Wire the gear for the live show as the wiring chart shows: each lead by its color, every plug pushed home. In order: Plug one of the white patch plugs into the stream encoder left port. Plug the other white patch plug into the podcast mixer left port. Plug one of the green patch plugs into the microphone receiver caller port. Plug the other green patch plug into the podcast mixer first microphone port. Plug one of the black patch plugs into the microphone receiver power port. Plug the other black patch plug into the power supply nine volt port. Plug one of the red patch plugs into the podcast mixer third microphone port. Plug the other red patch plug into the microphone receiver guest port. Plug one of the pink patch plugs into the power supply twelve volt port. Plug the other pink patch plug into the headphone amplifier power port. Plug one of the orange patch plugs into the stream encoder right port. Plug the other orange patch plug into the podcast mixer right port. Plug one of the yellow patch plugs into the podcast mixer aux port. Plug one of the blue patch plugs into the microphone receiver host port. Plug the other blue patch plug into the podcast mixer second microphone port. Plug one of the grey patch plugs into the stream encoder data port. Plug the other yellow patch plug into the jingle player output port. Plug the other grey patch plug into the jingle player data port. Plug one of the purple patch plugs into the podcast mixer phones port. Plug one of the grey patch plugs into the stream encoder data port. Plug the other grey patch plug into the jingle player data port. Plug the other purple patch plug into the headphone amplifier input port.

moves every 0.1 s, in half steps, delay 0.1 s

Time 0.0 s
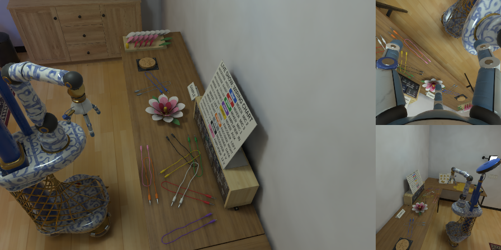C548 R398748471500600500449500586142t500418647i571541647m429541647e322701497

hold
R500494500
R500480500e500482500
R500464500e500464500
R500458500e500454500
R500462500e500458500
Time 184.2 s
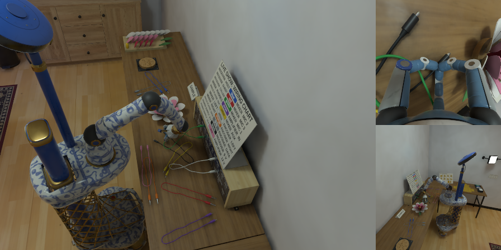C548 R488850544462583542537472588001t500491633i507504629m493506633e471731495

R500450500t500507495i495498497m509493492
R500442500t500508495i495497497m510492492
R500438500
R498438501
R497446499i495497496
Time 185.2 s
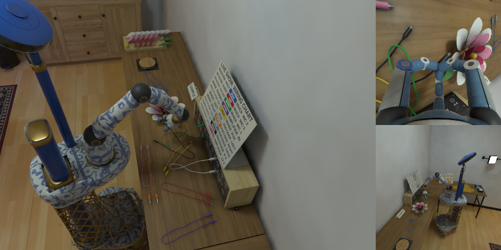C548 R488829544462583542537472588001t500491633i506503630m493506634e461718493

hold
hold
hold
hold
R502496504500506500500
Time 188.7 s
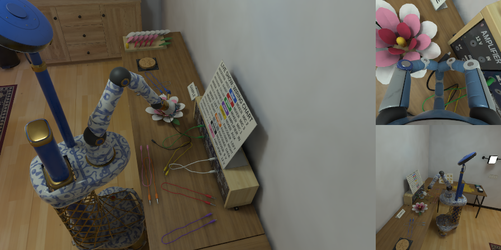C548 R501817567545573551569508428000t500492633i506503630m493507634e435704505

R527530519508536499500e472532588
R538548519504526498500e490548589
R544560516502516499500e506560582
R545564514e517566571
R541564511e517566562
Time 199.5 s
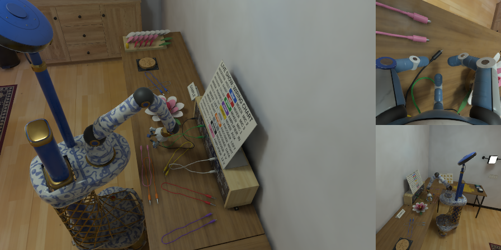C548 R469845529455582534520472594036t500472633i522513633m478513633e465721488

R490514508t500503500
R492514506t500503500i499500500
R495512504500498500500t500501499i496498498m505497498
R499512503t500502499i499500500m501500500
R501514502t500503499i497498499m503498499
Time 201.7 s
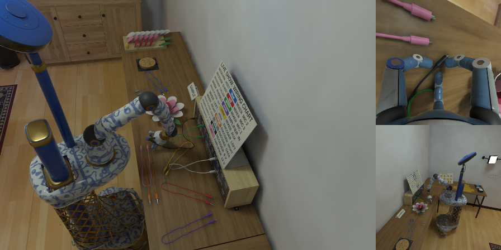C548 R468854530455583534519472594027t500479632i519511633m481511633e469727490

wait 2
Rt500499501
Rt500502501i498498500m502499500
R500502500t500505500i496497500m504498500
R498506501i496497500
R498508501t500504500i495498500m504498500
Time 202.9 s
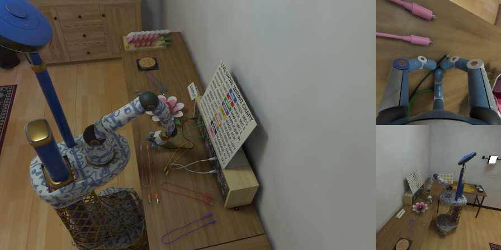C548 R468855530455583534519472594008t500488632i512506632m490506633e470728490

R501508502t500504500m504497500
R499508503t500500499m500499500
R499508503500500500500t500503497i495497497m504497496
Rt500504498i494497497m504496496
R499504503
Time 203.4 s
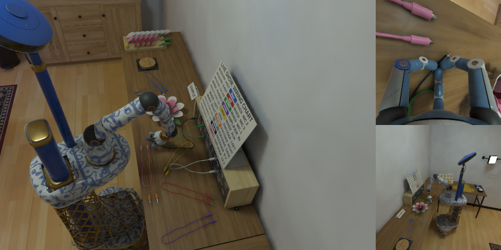C548 R468855530455583533519472594007t500489632i512506631m492506632e470728490

R499498503
R499492503
R498482501t500504497m505496496
R499474498t500505497i497498499m506495496
R500466500i497498499m507495495
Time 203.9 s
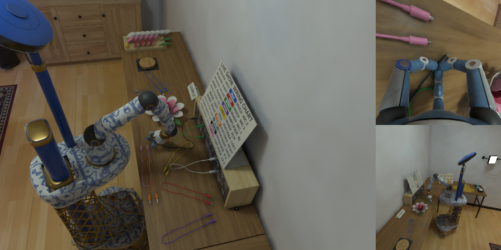C548 R467852530455583534519472594003t500490633i508504630m492506633e468725490

R500460500t500506496i496498498m508494494
R500450500t500506496i496498498m509494493
R500442500
R500438500t500507495i495497497m510493492
R500442500t500508495m511492492
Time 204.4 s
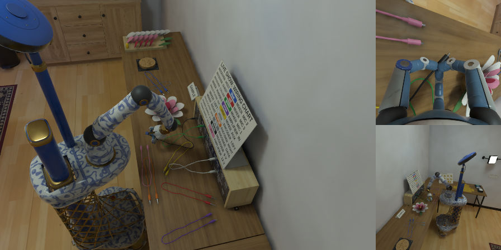C548 R468837530455583534519472594001t500491633i506503629m492506633e460716488

R500446500i494497496m511492491
R500460500t500509494i493496495m512491490
R500474500
Rt500508495i495497497m511492492
hold
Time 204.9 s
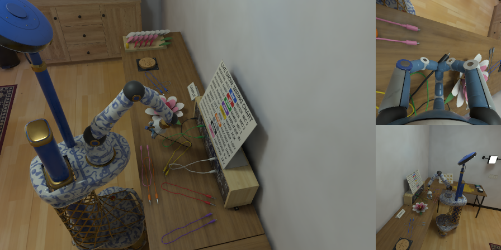C548 R468829530455583534519472594001t500491633i506503630m493506634e454710487

R500500500i495497496m511492491
Ri494497496
R500498500500502500500
R505494496500508500500
R510486494500514500500
R516478491500524500500
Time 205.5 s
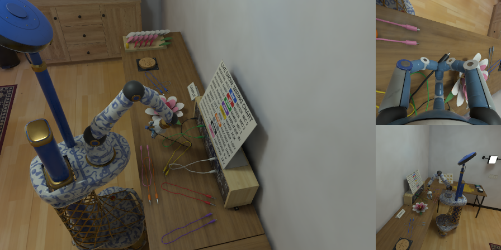C548 R468828530456583535523472593001t500491633i506503630m493506634e453710486

R521470489501532502500
R525466487503536501500
R527466487503536501500
R527468487501538502500
R526470485501538502500
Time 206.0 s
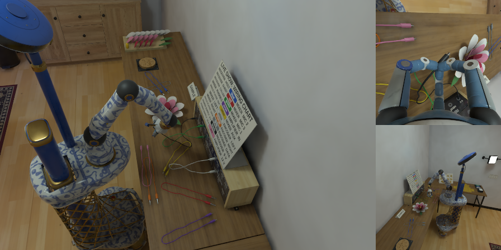C548 R475820527468582548549472582001t500491633i506503630m493506634e446704481

R526470485502538499500
R527470487502538499500
R527472487502538499500
R527476487503538501500
R526478485503538501500
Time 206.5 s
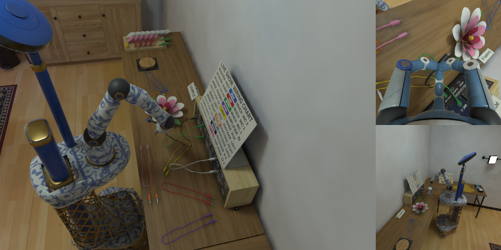C548 R482813524486581557575471560001t500491633i506503630m493507634e438699477

R526480485500538500500
R527482487500538500500
R527484487502538499500
R527488487502538499500
R526488485502538499500
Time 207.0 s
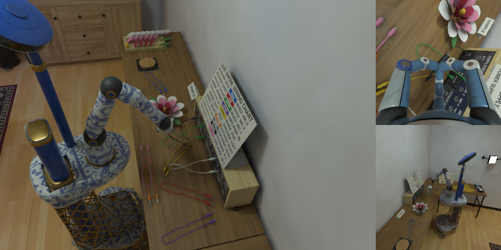C548 R490808520507581559591471530001t500491633i506503630m493506634e432696476

R526492485502538499500
R527494487502540499500
R529498486500540500500
R527500487500538500500t500509494i493496495m512491490
R526502485501538497500i494497496m511491491
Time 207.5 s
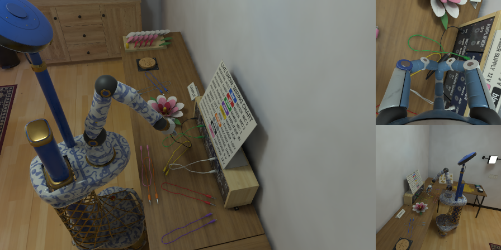C548 R498807516527580554596471497001t500491633i506503630m493506634e428695476

R526504485501538497500i493496494m512491489
R526508485501538497500i493496495m512491490
R527510487502538499500t500510493i492495494m513490489
R527512487502540499500t500511492i491495493m514489487
R529512486501540497500i490494492m515489486
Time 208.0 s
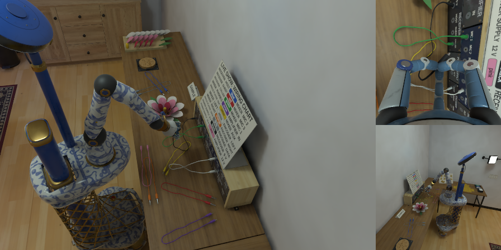C548 R506809511546579541587470460001t500491633i506503630m493507634e428695477

R527512487501538497500t500512491
R526514485501538497500
R528518484500540496500
R529522486500538496500e516514565
R538536488500538496500e530526587
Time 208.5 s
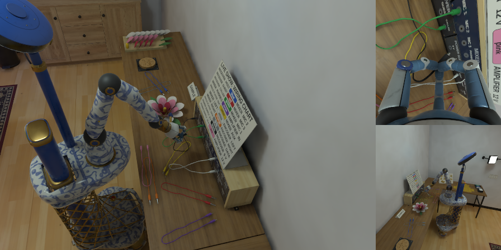C548 R513814507557578525570470435000t500491633i505503630m493507634e432697485

R549548492500534494500e543542601
R551558498500524494500e551554600
R550564505500514496500e553564590
R547564508e552568578
R545564509499502498500e547570571
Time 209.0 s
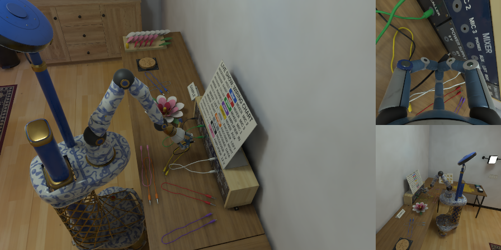C548 R524828506563576512553469421000t500491633i505503630m493507634e446711507

R541562511e542572565
R540560512e536572559
R534550509e527566549
R525538509e518552538
R513522505e508532525
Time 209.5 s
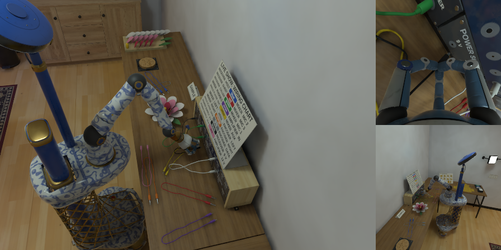C548 R535843508564576511553468421000t500491633i505503630m493507634e454728520

Rt500510493i492495494m513490489
Rt500509494i494496495m511491490
hold
hold
hold
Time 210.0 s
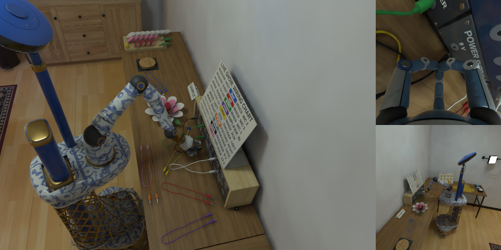C548 R536845509564576512553468421000t500491634i505503630m493507634e454729522

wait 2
R503500501
R507498501499500503500
R511498500
R511500500500502504500
R510502502498500505500
R512500502498500505500
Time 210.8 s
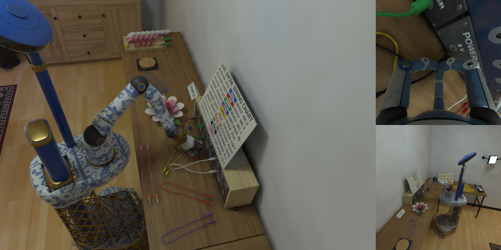C548 R538845509562578511553469421000t500491634i505503630m493507634e456729519

R511498500500500504500
R511498500500502504500
R510500502
R510500502
R507500501
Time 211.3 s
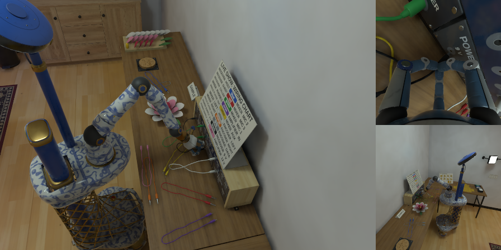C548 R540845509560580510553470421000t500491634i505503630m493507634e458728516

R506500500
R506500500
R507500501
R509500501i493496495m512491490
R510500502t500510493i492495494m513490489
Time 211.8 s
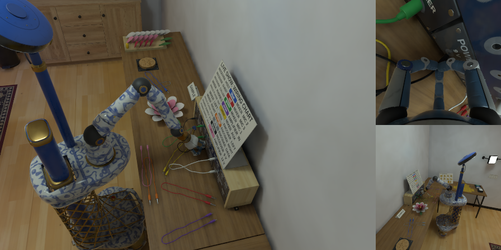C548 R542845510559580510554470421000t500491634i505503630m493507634e459728515

R510500502t500511492i491495493m515489487
R512500502t500512491i490494492m515489486
R513500501
R514500503
R517500504
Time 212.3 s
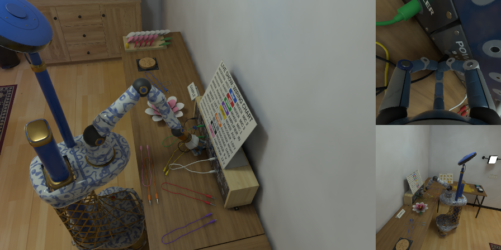C548 R543845510559580510554470421000t500491633i505503630m493506634e459729515

R519502503
R517502504
R517500504
R519502503
hold
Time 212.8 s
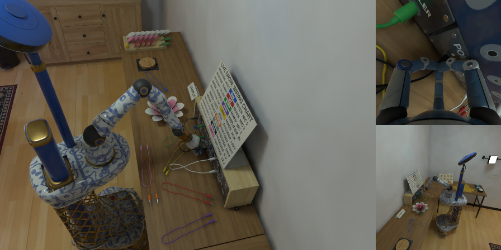C548 R544845510559580509554470421000t500491633i505503630m492506634e460729514

R503502501500500500500
hold
R504502500
hold
hold
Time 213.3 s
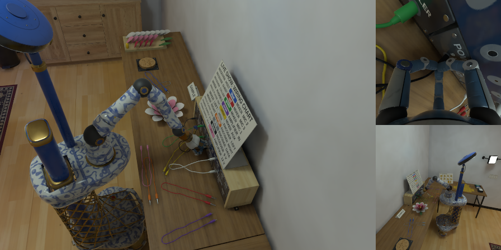C548 R544845510559580510554470421000t500491633i505503630m492506634e460729514

hold
R502500499
R499500498t500506497i497498499m509493494
Rt500485509i515509511m489505507
R497498497t500469513i532519516m470515512
R483492496t500463511i534520513m465519511
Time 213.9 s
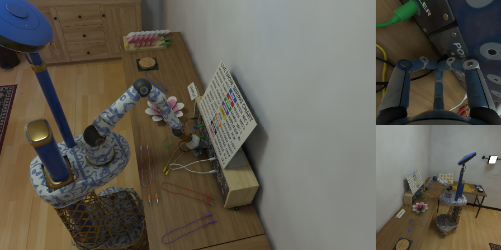C548 R543845510559580509554469421024t500477642i515508639m483510641e459728515

R466480492i531518508
R452454488i527516503m489507501
R439434484500500504500
R435418484i501501500
R436412481500500504500i495497500
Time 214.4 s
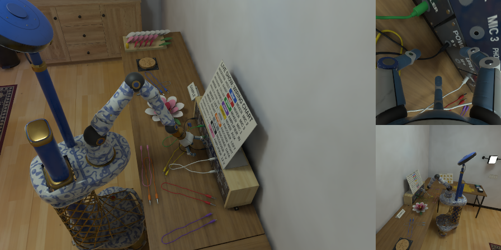C548 R530832507558581510554470421085t500452646i548528646m459524646e448715511

R441412468500504506500i494496500
R455416450500510506500
R485440422500518504500i498499500
R513468401499526503500
R529488393498530501500
